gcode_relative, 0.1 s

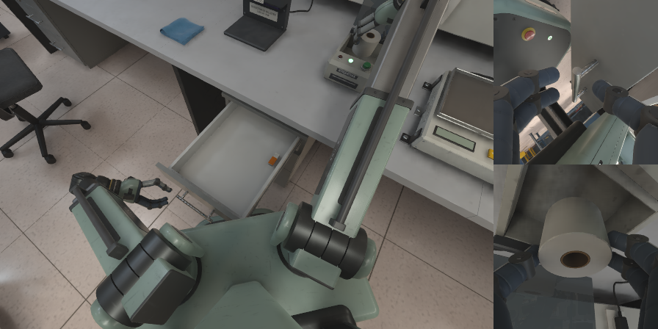R 614 -529 362, 43 -7 -90, 17 99 0, 60, tips 0 -40 145, 12 37 147, -12 37 147. L 316 237 50, -12 -83 -54, 51 -52 68, 32, tips 0 25 145, 12 -24 146, -12 -24 147. Camera 22 -12 786, 44 -8 -89, -18 -98 0

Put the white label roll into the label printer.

T1 G91 G1 X0.3 Y0.0 Z-8.0 A0.0 B0.0 C0.0 S45.0
T2 G91 G1 X0.0 Y0.0 Z0.0 A0.0 B0.0 C0.0 S31.7
